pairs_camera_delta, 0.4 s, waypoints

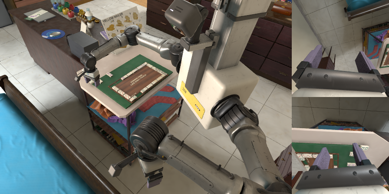R -348 -96 1310, -4 70 71, -88 -36 31, 65. L 3 214 610, -3 69 72, -37 -68 64, 94. Base. Camera 1010, 3 -69 -72

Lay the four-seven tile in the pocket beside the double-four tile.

R: position x=+0 y=-43 z=+142 rotation rx=-0.4 ry=+11.1 rz=+11.0 | L: position x=+0 y=+0 z=+0 | base forward=+0 left=+0 turn_left=+0.0
